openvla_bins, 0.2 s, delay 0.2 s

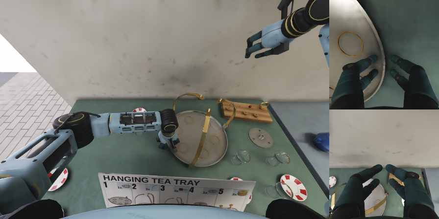R 329 -219 452, -1 -4 100, 100 0 1, 5, tips 19 -11 131, 19 11 131, -19 18 131, -19 -18 131. L 16 176 640, 0 61 79, -95 25 -19, 26, tips 19 21 131, 19 -21 131, -19 -21 131, -19 21 131. Base. Head 0 52. Camera 633, 0 -61 -79

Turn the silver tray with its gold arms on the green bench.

128 128 128 128 128 128 13 128 128 128 128 128 128 128 128 128 128 128 128 128 128 128 128 128 128 33 128 128 128 128 128 128 128 128 128 128 128 128 128 128 128 128 128
